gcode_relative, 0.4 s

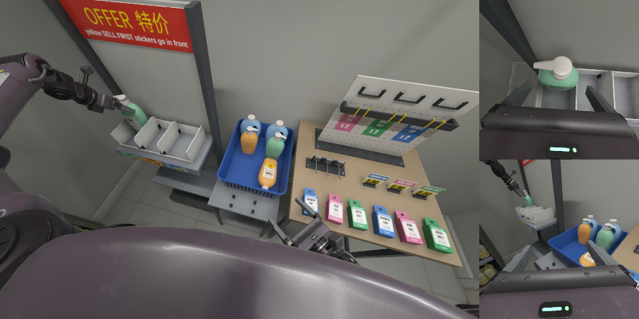R 294 -107 332, 70 69 -17, 70 -71 0, 110. L 581 631 405, 54 -6 -84, -10 -100 0, 110. Base. Camera 122 15 867, 54 10 -84, 19 -98 0

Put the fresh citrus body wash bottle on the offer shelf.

T1 G91 G1 X0.3 Y0.0 Z-0.1
T2 G91 G1 X-10.5 Y-9.0 Z2.3 A-0.8 B-6.7 C-1.0 S110.0
